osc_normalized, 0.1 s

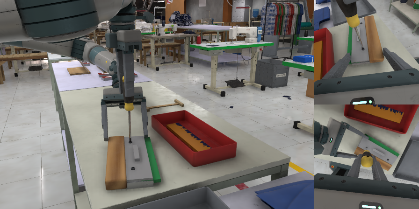R 547 -233 187, 0 0 -100, 16 -99 0, 31. L 545 -199 36, -15 -75 -64, -98 19 0, 111. Base. Camera 384 -969 389, 31 90 -31, 94 -33 -2

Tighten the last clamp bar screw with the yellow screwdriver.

[0.005, 0.007, 0.000, -0.002, -0.001, -0.336, 1.00, 0.000, 0.000, 0.000, 0.000, 0.000, 0.000, -0.67, 0.000, 0.000, 0.000]
